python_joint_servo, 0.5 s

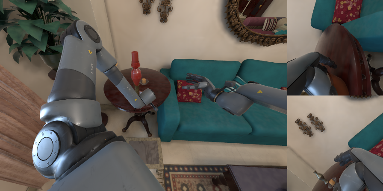R joints 103 33 -104 76 -119 -21 -46, 569 227 1047, -33 93 -17, 94 34 0, 96, tips 16 -13 122, 29 106 123, 6 107 125, -18 107 121. L joints -57 136 13 127 30 -57 101, 448 436 812, -15 48 -87, -96 -29 1, 61, tips 17 6 124, 28 -99 125, 6 -44 75, -13 -40 67. Torso joints 585. Camera 105 62 1346, 49 54 -68, 74 -67 0
right.servo_j([1.801, 0.572, -1.818, 1.322, -2.079, -0.370, -0.811])
right.gripper.move(0.096)
right.move_thumb(0.016, -0.013, 0.122)
right.move_index(0.029, 0.106, 0.123)
right.move_middle(0.006, 0.107, 0.125)
right.move_ring(-0.018, 0.107, 0.121)
left.servo_j([-0.994, 2.368, 0.219, 2.209, 0.525, -0.988, 1.763])
left.gripper.move(0.061)
left.move_thumb(0.017, 0.006, 0.124)
left.move_index(0.028, -0.099, 0.125)
left.move_middle(0.006, -0.044, 0.075)
left.move_ring(-0.013, -0.040, 0.067)
torso.move(0.585)

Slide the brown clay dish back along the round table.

right.servo_j([1.801, 0.569, -1.818, 1.319, -2.079, -0.370, -0.809])
right.move_index(0.029, 0.106, 0.124)
right.move_middle(0.006, 0.108, 0.125)
left.servo_j([-0.983, 2.264, 0.146, 2.106, 0.512, -0.913, 1.705])
left.move_index(0.028, -0.098, 0.125)
left.move_ring(-0.013, -0.040, 0.066)
